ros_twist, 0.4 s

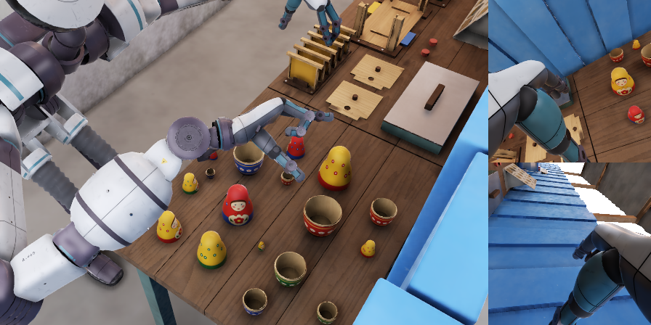R 817 -21 414, 93 14 -33, 0 92 40, 83, tips 21 -14 152, 22 125 154, 8 55 93. L 614 426 341, 0 0 -100, -100 0 0, 119, tips 21 13 152, 30 -130 154, 6 -130 154. Camera 1009 -664 1135, -31 57 -77, 88 48 0

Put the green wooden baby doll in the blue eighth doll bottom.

right_twist: {linear: {x: -0.047, y: 0.108, z: -0.142}, angular: {x: 0.56, y: 1.40, z: -0.11}}
right_gripper: {position: 0.084}
right_thumb: {thumb_x: 0.000, thumb_y: 0.000, thumb_z: 0.000}
right_index: {index_x: 0.000, index_y: 0.000, index_z: 0.000}
right_middle: {middle_x: 0.000, middle_y: 0.000, middle_z: 0.000}
left_twist: {linear: {x: 0.000, y: 0.000, z: 0.000}, angular: {x: 0.00, y: 0.00, z: 0.00}}
left_gripper: {position: 0.119}
left_thumb: {thumb_x: 0.000, thumb_y: 0.000, thumb_z: 0.000}
left_index: {index_x: 0.000, index_y: 0.000, index_z: 0.000}
left_middle: {middle_x: 0.000, middle_y: 0.000, middle_z: 0.000}
